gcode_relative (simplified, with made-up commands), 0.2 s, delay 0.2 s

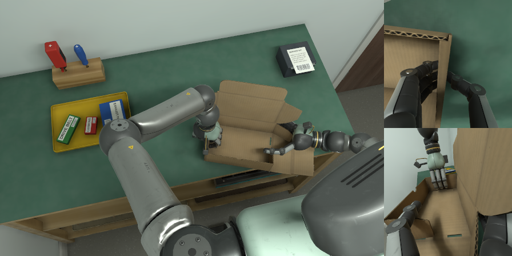R 451 -130 894, 38 92 -10, 92 -38 -5, 110, tips 0 -65 145, 23 64 147, 0 63 147, -23 63 147. L 501 89 848, 4 -4 -100, 35 94 -2, 4, tips 0 3 141, 23 -19 145, 0 -19 145, -23 -20 145. Base. Camera 48 245 2004, 40 -9 -91, -22 -98 0

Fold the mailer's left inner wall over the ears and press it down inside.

T1 G91 G1 X0.0 Y-0.4 Z-0.1 A0.0 B0.0 C0.0 S108.7
T2 G91 G1 X0.1 Y-3.8 Z6.5 A-2.6 B-2.7 C-0.3 S4.7
T2 M100 (ring) 0.0 -0.3 -0.5
